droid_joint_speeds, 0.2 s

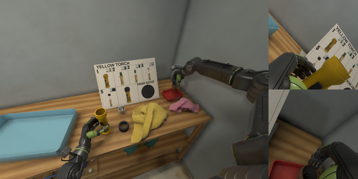R joints 105 68 -116 70 83 -46 30, 569 -547 114, 1 1 -100, 93 -36 0, 35, tips 15 21 124, 24 72 125, 6 71 125, -10 43 56, -22 42 50. L joints -5 8 -22 115 -150 18 -113, 460 -8 93, 36 -93 0, -93 -36 0, 54, tips 15 -12 124, 21 -81 125, 4 -82 126, -12 -82 122, -27 -84 109. Torso joints 352. Base. Head -22 38. Camera 101 -35 553, 73 -29 -62, -37 -93 0

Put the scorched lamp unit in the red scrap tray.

[-0.01, -0.01, 0.00, -0.03, 0.02, 0.01, -0.02, 0.79, 0.000, 0.000, 0.000, 0.000, 0.000, 0.000, 0.000, 0.000, 0.000, 0.000, 0.000, 0.000, 0.000, 0.000, 0.000, 0.00, 0.00, 0.00, 0.00, 0.00, 0.00, 0.00, 0.44, 0.000, 0.000, 0.000, 0.000, 0.000, 0.000, 0.000, 0.000, 0.000, 0.000, 0.000, 0.000, 0.000, 0.000, 0.000, 0.000, 0.000, 0.000, 0.00, 0.00, 0.00]
